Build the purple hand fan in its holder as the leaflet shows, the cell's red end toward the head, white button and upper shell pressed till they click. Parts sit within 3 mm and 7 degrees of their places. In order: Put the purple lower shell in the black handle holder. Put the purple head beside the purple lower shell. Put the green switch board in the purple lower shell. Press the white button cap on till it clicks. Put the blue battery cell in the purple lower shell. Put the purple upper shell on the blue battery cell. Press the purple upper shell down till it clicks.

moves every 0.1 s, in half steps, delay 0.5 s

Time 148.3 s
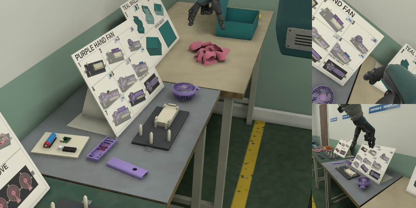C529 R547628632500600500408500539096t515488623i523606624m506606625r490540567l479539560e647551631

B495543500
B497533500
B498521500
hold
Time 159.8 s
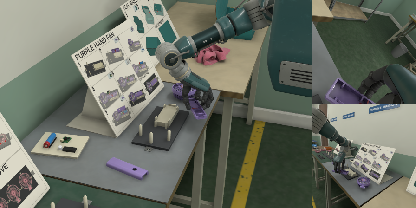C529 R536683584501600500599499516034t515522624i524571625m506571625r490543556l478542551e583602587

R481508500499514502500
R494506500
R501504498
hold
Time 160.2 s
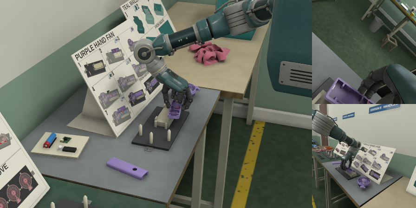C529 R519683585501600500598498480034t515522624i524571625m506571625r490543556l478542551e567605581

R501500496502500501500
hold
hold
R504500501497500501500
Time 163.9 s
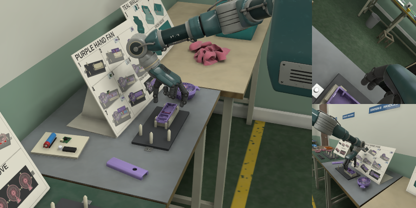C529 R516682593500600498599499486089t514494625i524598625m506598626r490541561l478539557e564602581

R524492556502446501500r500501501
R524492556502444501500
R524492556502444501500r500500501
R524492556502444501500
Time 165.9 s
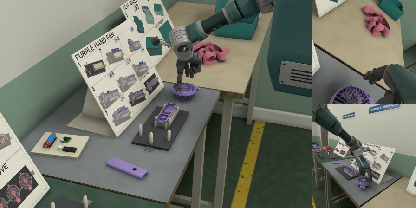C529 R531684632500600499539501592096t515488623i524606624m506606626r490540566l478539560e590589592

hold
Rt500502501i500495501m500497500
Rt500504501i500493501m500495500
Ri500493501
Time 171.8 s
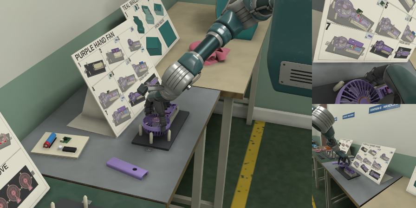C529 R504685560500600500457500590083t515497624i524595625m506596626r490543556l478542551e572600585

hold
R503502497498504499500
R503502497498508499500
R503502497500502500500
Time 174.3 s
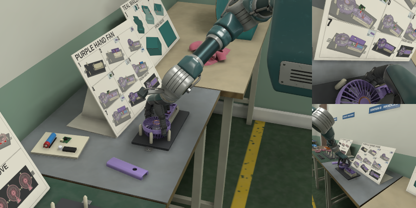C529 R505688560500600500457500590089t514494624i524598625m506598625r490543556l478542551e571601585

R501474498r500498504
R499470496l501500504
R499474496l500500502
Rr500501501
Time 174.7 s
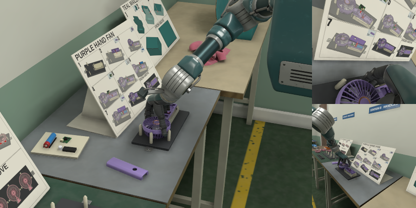C529 R505688560500600500457500590095t514492624i524602625m506601625r490542558l478541552e571601585

Rr500501501
Rr500501501
hold
Rr500500501
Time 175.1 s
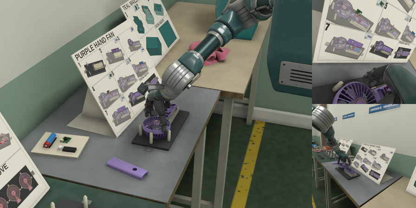C529 R504683560500600500457500590095t515492624i524602625m506601626r490539564l479539559e572599586

R501498498i498501500m500494500
Rt500498500i496502500m499471493
Rt500497499i493503499m499449472
Rt500497499i493502499m500453456
Rt500498499m501474462
Rm501492480
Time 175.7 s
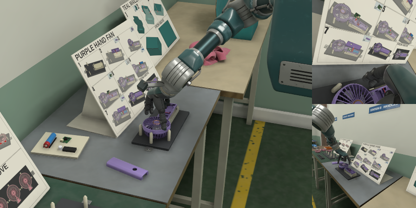C529 R504682560500600500457500590095t515492624i524602625m506601626r490540566l478539559e572599586

Rt500499500m501498493
Rm500499494
hold
hold
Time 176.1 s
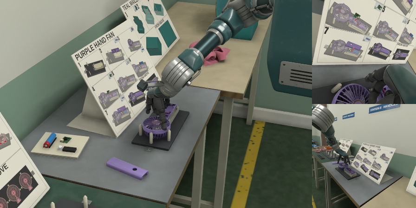C529 R504682560500600500457500590072t515489623i516605624m505547590r490540566l478539559e572598586

hold
R501498496e501500504
Re503504505
Re504508506
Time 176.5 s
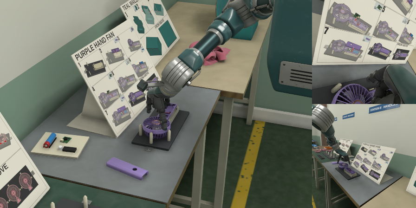C529 R504682560500600500457500590072t515487623i515605624m506543577r490540566l478539559e572598586

R501496498e506510506
Re506512508
Re506514508
Re506516506
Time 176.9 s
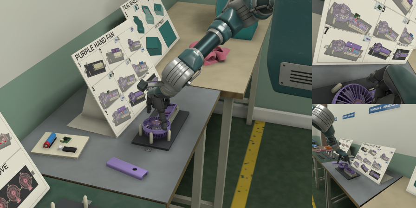C529 R504682560500600500457500590072t515488623i515605624m506543574r490540566l478539559e572599586

Re508518507
Re508518509
Re508522509
Re508522509
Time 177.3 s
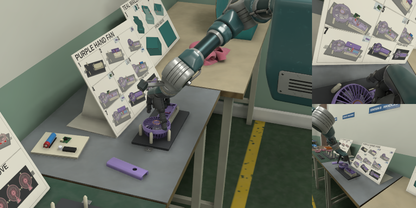C529 R504682560500600500457500590072t515488623i515605624m506543574r490540566l478539559e573601587

Re508522509
Re508522509
Re508524507
R501498496e506522506
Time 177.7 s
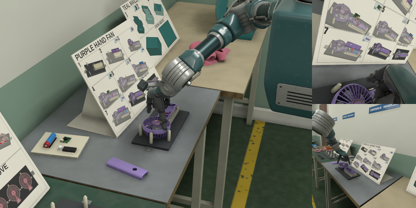C529 R504682560500600500457500590072t515488623i515605624m506543574r490540566l478539559e574606589

Re506522506
Re506524506
R501498498e506524506
Re506526506
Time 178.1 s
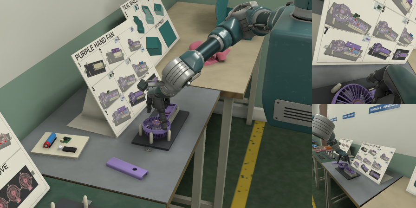C529 R504682560500600500457500590072t515488623i515605624m506543574r490540566l478539559e575611590

Re506526506
Re505530504
Re507528504
Re505524504
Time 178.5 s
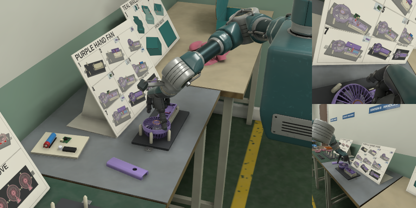C529 R504682560500600500457500590072t515488623i515605624m506543574r490540566l478539559e575614591

Re505522504
Re503522503
Re503524503
R503500497e505524504
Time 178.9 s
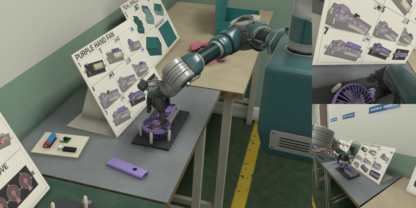C529 R504682560500600500457500590072t515488623i515605624m506543574r490540566l478539559e576620592

Re505524504
Re503522503
Re503520503
R501500498
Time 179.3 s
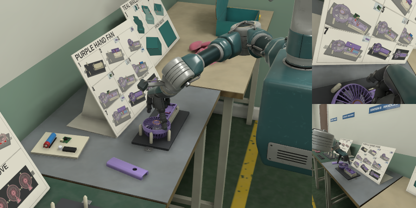C529 R504682560500600500457500590072t515488623i515605624m506543574r490540566l478539559e576625592

Re504512501
Re502512501
hold
hold
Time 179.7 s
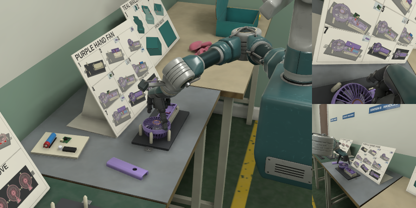C529 R504682560500600500457500590072t515488623i515605624m506543574r490540566l478539559e577630593

hold
hold
hold
R491488489500496500500t500509501i500496501
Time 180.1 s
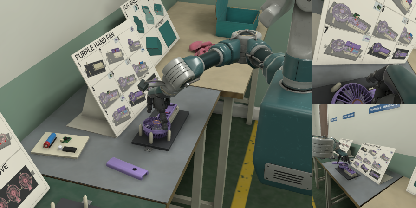C529 R504682560501600500457500590072t515488623i515605624m506543574r490540566l478539559e576633593

R478480476500490500500t500514501i500490501
R457484457501484498500t500515499i500488501
R439498442501476498500t500512494i500490499
R423506433503472499500t501512488i500490491
R419510431503470499500t501511485i500488484
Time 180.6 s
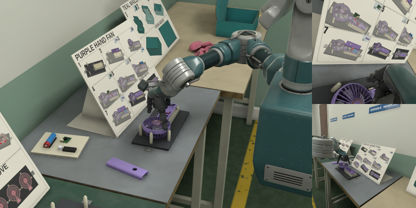C529 R504682560501600500457500590071t515488623i515605624m506543574r490540566l478539559e576633593

R416510436503470499500t501509488i501489484
R410510447500470500500t501511493i501490490
R404510466500470500500t501510498i502490497
R399510486500470500500t501512500i501489500
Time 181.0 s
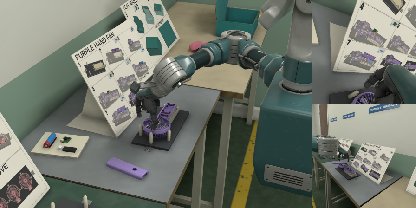C529 R492680549502600501443500582042t515509618i515588623m506543574r490540566l478539559e563632588

R398508509502470501500i501490500
R398508523502468501500t500505500i500495500
R400510535502468501500i500496500
R403510540501470503500t500495499i501497499
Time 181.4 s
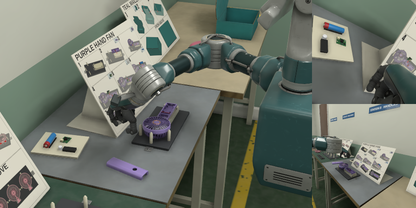C529 R476682539503600502429501570024t517520607i516575608m506543574r490540566l478539559e551633583

R408510541501472503500t500504496i502489495m500501498r500501498l501501498
R415508541501472503500t500501500i500499500m500501501r500501500l501500500
R432514534501478503500t500504499i500496499m500501500r500500499
R452520524501484503500t500500501i499505502m500500502r500500501
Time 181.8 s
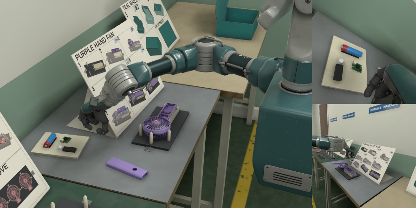C529 R455684541504600504415502553009t517530607i517565608m506543574r490540566l478539559e543633577

R475530513t500500501
R492534506502496501500
R499526502502500501500
hold
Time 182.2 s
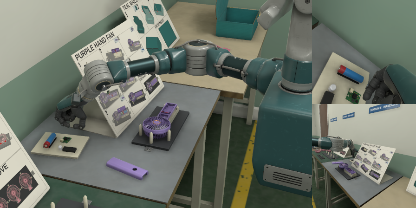C529 R435687550503600505406501534005t517532606i518560607m506544574r490541565l479539559e535634570

hold
hold
R503514497
R504526495502502501500
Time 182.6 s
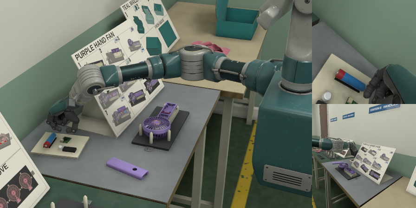C529 R432693552503600506405501530006t517532607i518562607m506543574r490540566l479539559e533637568

R504530495
R502520494
Ri500501501
hold
hold
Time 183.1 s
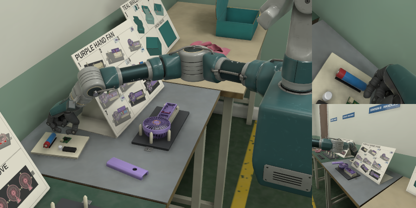C529 R432694552503600506405501530006t517532607i518563607m506543575r490540566l479539559e533638568

R501508498i499503503
Ri499504503
Ri499505503
Ri499506502
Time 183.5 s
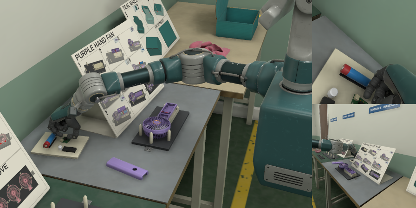C529 R432698552501600507405499531006t517532607i518561606m506543574r490540566l479539559e533639568

hold
R501504498i499507502
R503502499
R505502497i499507503
R508504496
R509504497i499506502
R508504496
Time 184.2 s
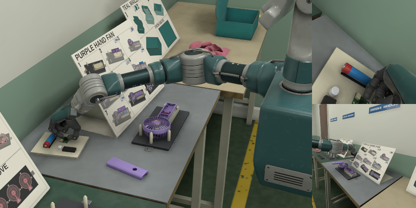C529 R432698552501600507405499531005t517532607i518560607m506543574r490540566l479539559e533640568

R505504497
Ri500502500
R503502499i500501500
R503502499
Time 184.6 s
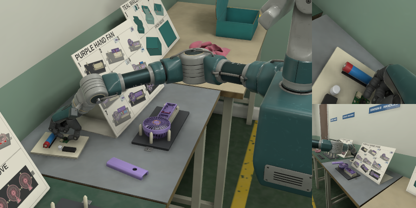C529 R433698552501600507405499531007t517532607i518563609m506543575r490540566l479539559e534640568

Ri500500499
R500502500i500499500
R498502499i500499500
R496500499501502498500i500499500
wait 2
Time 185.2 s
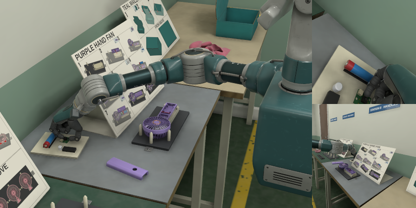C529 R434699551502600507405500531008t517532607i517565609m506543575r490540566l479539559e534640569

Ri500500501
Rt500504499i500495500
Rt500504500
Rt500504500i501495500
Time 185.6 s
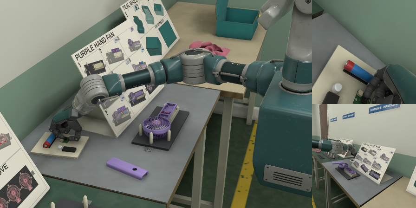C529 R433699551503600507405500532006t517532607i518563608m506543574r490540566l479539559e534640568

Ri500495500
Ri500497500
Rt500498499i500499499
Rt501500498i501497498m500500498r500500498l500501499
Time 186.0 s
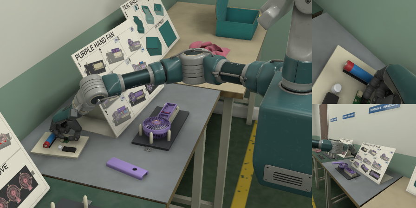C529 R433699552503600507405500532002t517534606i518559608m506543574r490540566l479539559e534640568

Rm500500497r500500497l500500497
Rt500503499m500500497
Rm500500497r500500497l500500498
Rm500500497r500500497l500501498
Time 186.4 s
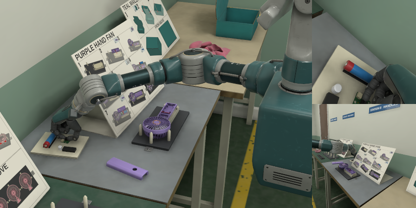C529 R433699552503600507405501532000t517536607i518557608m506543574r490540566l479539559e534640568

Ri500497499m500500497
Rm500500497r500501498l500501498
R503494499t501503499r500501498
R503488499
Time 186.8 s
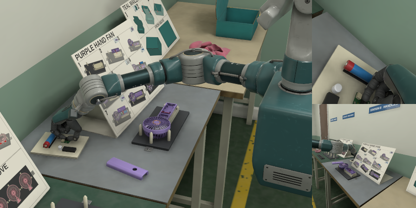C529 R433699552503600507405501532000t517535606i519556607m506543571r490540563l479539556e534640568

R501480498
R501472498
R501476498
R503486499
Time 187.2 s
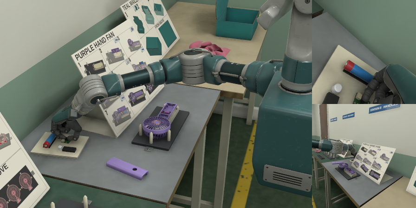C529 R433699552503600507405501532000t517535606i519555608m506543567r490541560l478540554e534640568

hold
hold
R504498495500502500500
R521496482500514500500
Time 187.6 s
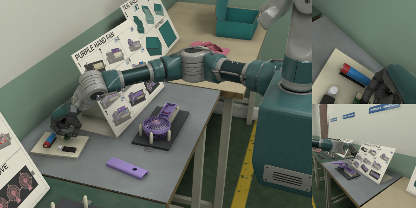C529 R433694552503600507405501532000t518535606i519555608m506543567r490541559l478540554e534637569

R542492468500528500500
R561488455500542500500
R572486448500552500500
R576488443502556501500
R578488442503556499500e486506485
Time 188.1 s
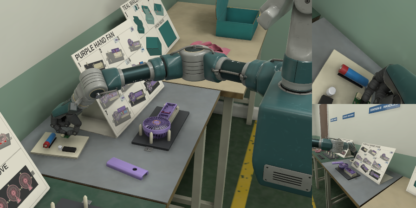C529 R434694551503600507406501533000t518535606i519555608m506543567r490541559l478540554e534637569

R578488443501556498500e482512479
R578488443501556498500e478502476
R578490443501556498500e475474475
R578490442501556498500e471456472
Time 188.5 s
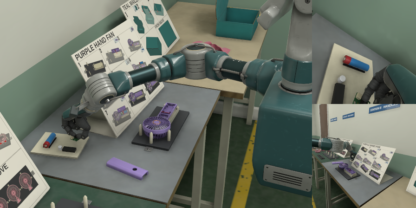C529 R444692544504600505417500556000t518535606i519555608m506543567r490541559l478540554e535636570

R579490444501556498500e470446469
R581490447501556498500
R582490449501556498500
R582492449499556496500
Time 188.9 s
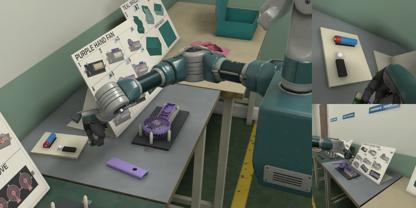C529 R460690533505600504445500584000t518535606i519555608m506543567r490541559l478540554e532637567

R585492454501556496500e482412465
R587492459501556498500e489408469
R591490473501556498500e501426484
R590492490499556497500e512448502
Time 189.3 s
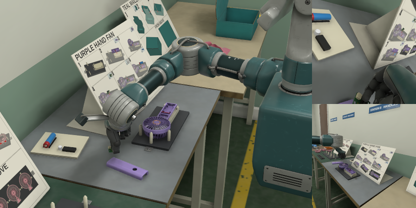C529 R478688521506600501486499599000t518535606i519555608m506543567r490541559l478540554e526629560

R579492524499556497500e530446523
R563492552499558497500e546440538
R543492575499558497500e557450550
R524492586499556497500e562472560
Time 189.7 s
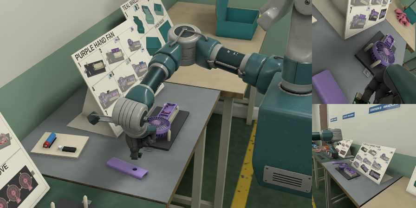C529 R495686512506600500525499597000t518535606i519555608m506543567r490541559l478540554e524613555

R512492590499556497500
R505492592501556498500
R504494592503556499500
R502496591502554501500
